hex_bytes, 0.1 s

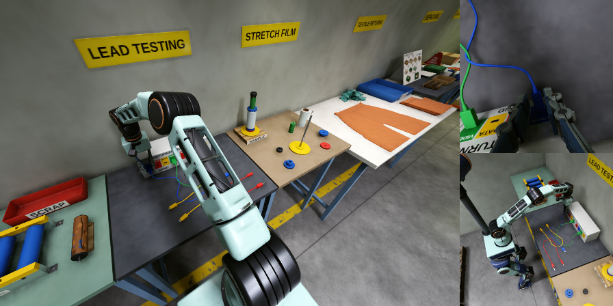R -386 598 544, 1 100 0, -86 0 -51, 25. Base. Camera 683, 0 68 73, 100 0 0

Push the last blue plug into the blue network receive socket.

85778B7447FE7F989FC4A800800800
